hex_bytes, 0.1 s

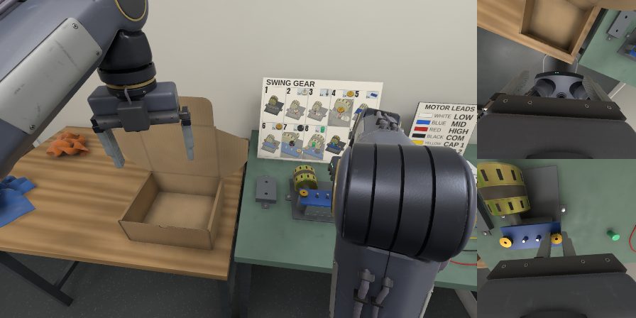R 289 457 391, 0 100 1, 99 0 -13, 20. L -147 234 292, 0 100 0, 98 0 18, 110. Base. Camera 534, 0 64 77, 100 0 0

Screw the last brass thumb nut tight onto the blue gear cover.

8017FF8007EA7F281AFF0800800800800800800000800800800
